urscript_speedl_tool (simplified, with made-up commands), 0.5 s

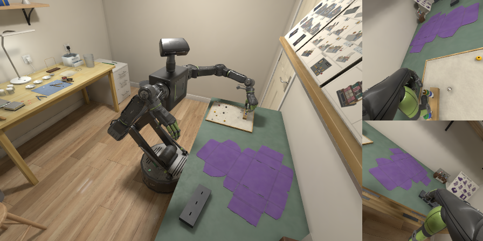R -30 585 681, 0 100 0, 89 0 -45, 96, tips 15 -12 123, 21 106 124, 4 106 125, -13 107 122, -28 104 102. L 580 755 1177, 0 100 0, -22 0 98, 12, tips 18 -28 107, 18 -66 108, 6 -44 73, -10 -39 63, -22 -41 57. Base. Camera 835, 4 60 80, 100 -6 0

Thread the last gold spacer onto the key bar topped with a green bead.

right: speedl(in_tool([0.000, -0.001, 0.000, 0.00, 0.00, 0.00]), a=5)
right: rq_move(0)
right: set_thumb([0.000, 0.000, 0.000])
right: set_index([0.000, 0.000, 0.000])
right: set_middle([0.000, 0.000, 0.000])
right: set_ring([0.000, 0.000, 0.000])
right: set_little([0.000, 0.000, 0.000])
left: speedl(in_tool([0.172, 0.046, 0.004, 0.00, 0.00, 0.40]), a=5)
left: rq_move(224)
left: set_thumb([0.000, 0.000, 0.000])
left: set_index([0.000, 0.000, 0.000])
left: set_middle([0.000, 0.000, 0.000])
left: set_ring([0.000, -0.002, 0.005])
left: set_little([0.002, 0.002, 0.004])
set_base([0.000, 0.000, 0.000])
